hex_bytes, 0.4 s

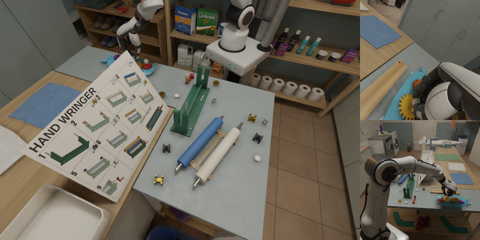R -243 502 777, 0 100 -1, -95 1 32, 10, tips 21 50 176, 34 82 179, 8 81 177, -14 60 79, -31 60 72. Base. Camera 593, 0 81 59, 100 0 0

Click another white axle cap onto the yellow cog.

7F782F8267FB811823FFF800800800800800800800800800800800800800800800800800800
